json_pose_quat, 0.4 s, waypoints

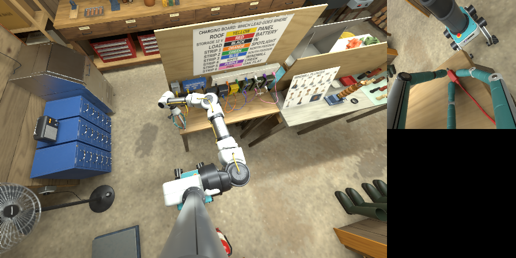R 481 -37 20, -53 -23 -81, 75 32 -58, 22, tips 0 -17 199, 15 9 199, -15 9 199. Base. Camera 41 -18 1048, 36 -9 -93, -24 -97 0
{"arm": {"position": [0.481, -0.037, 0.020], "rotation": [0.168, -0.523, -0.795, 0.255], "gripper": 0.022, "thumb": [0.000, -0.017, 0.199], "index": [0.015, 0.009, 0.199], "middle": [-0.015, 0.009, 0.199]}, "base": [0.000, 0.000, 0.000]}

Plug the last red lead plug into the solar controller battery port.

{"arm": {"position": [0.481, -0.037, 0.013], "rotation": [0.169, -0.525, -0.795, 0.255], "thumb": [0.000, -0.016, 0.199], "middle": [-0.014, 0.009, 0.199]}}
